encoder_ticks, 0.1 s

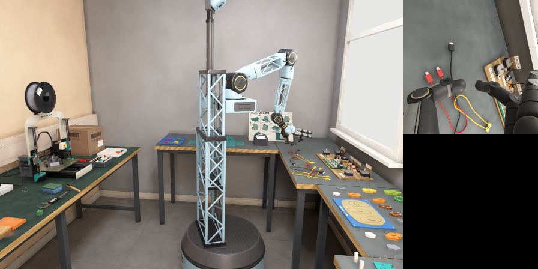R joints -18 65 9 120 32 -51 26, 673 202 94, 68 -6 -73, 56 -60 57, 18, tips 0 -22 158, 30 123 158, 0 19 160, -30 124 157. Torso joints 739. Base. Camera -506 -1774 635, 19 96 -21, 98 -19 0
1841,2783,2153,3415,2415,1466,2349,18,0,-22,158,30,123,158,0,19,160,-30,124,157,739,0,0,2048

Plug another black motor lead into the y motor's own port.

1912,2794,2177,3396,2199,1499,2532,18,0,-22,158,30,126,157,0,19,160,-30,124,157,737,0,0,2048
